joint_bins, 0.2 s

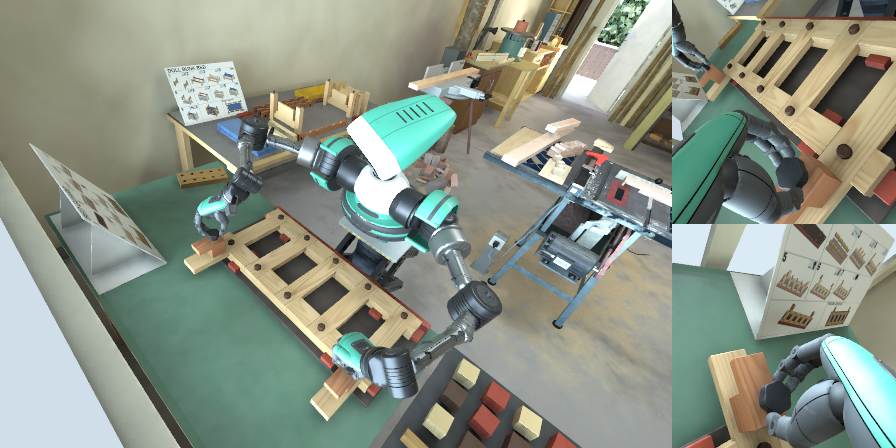R joints 121 57 -97 112 66 -102 100, 541 -272 136, -1 0 -100, 64 -77 0, 29, tips 13 24 124, 24 69 125, 5 67 124, -10 43 56, -22 42 51. L joints 101 50 -71 64 120 -106 -88, 554 289 136, 2 -2 -100, 36 93 -1, 30, tips 15 -24 124, 24 -69 126, 7 -69 126, -11 -43 56, -22 -42 51. Torso joints 163. Base. Camera 914 402 849, -64 -42 -65, -65 74 16

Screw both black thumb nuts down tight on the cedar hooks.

128 132 130 132 125 134 118 80 126 120 130 129 132 129 128 131 129 128 128 128 128 128 128 126 133 130 135 127 135 138 82 128 135 129 128 124 129 128 124 129 128 128 128 128 128 128 128 128 128 128
